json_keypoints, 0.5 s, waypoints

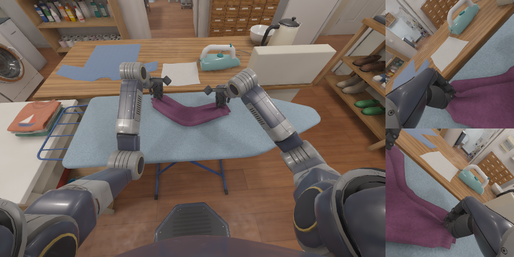R 570 -166 272, -1 -1 -100, 100 7 -1, 0, tips 15 39 123, 22 49 125, 4 48 126, -13 47 122, -28 49 109. L 645 114 271, -1 0 -100, -97 24 1, 0, tips 13 -42 122, 21 -47 125, 4 -44 124, -13 -47 122, -28 -49 110. Base. Camera 106 -6 769, 56 -4 -83, -8 -100 0
{"right": {"points": [570.9, -165.3, 391.9, 560.3, -166.7, 271.9, 580.2, -165.3, 271.8], "thumb": [14.9, 38.6, 123.3], "index": [21.8, 48.8, 125.2], "middle": [3.7, 47.8, 125.6], "ring": [-12.5, 47.2, 122.1], "little": [-27.8, 48.9, 109.5]}, "left": {"points": [645.4, 114.1, 390.8, 634.9, 116.5, 270.9, 654.3, 111.7, 270.8], "thumb": [12.9, -42.1, 122.3], "index": [21.3, -46.8, 124.5], "middle": [3.6, -43.9, 124.0], "ring": [-12.5, -46.9, 121.9], "little": [-28.0, -49.3, 109.7]}, "base": [0.0, 0.0, 0.000]}

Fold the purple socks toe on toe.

{"right": {"points": [579.1, -167.4, 388.9, 569.3, -168.7, 268.9, 589.2, -167.2, 269.0], "thumb": [19.8, 72.9, 104.0], "index": [17.8, 26.4, 113.4], "middle": [5.1, 36.7, 119.5], "ring": [-12.5, 47.6, 122.0], "little": [-28.0, 48.8, 108.7]}, "left": {"points": [652.9, 111.7, 388.6, 643.3, 113.9, 268.6, 662.7, 109.1, 268.6], "thumb": [19.6, -72.7, 105.0], "index": [18.8, -26.7, 114.1], "middle": [5.2, -36.3, 119.1], "ring": [-12.5, -47.0, 122.0], "little": [-27.9, -49.3, 109.7]}, "base": [0.1, -0.6, 0.000]}
